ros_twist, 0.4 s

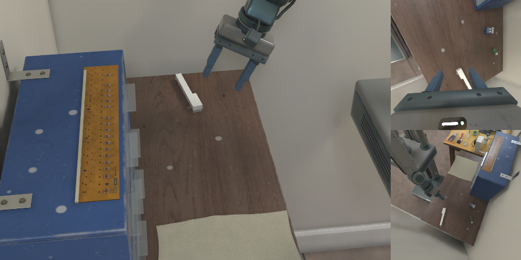R 265 460 121, 0 42 -91, 17 89 42, 62. Camera -790 608 850, 77 -6 -63, -10 -99 -2

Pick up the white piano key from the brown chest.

twist: {linear: {x: 0.081, y: 0.069, z: -0.092}, angular: {x: -0.58, y: -0.70, z: 0.40}}
gripper: {position: 0.059}
